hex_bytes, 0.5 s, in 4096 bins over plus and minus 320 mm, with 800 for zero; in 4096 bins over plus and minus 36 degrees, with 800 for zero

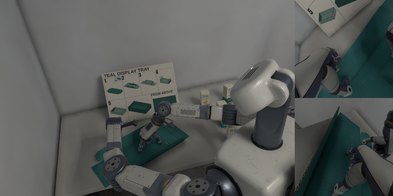R -94 976 989, -1 100 1, -91 -1 -41, 73, tips 15 -13 123, 16 106 123, 6 44 74, -10 40 66, -21 39 60. L -254 971 1017, -3 99 -11, 26 -10 -96, 29, tips 16 -17 107, 16 -77 108, 6 -44 75, -10 -40 66, -21 -39 59. Base. Camera 987, -6 56 83, 99 11 0

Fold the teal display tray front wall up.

8008008008008008006438008008008008008008008008008008008008008008008448D476A800800800B46800800800800800800800800800800800800800800800800800800
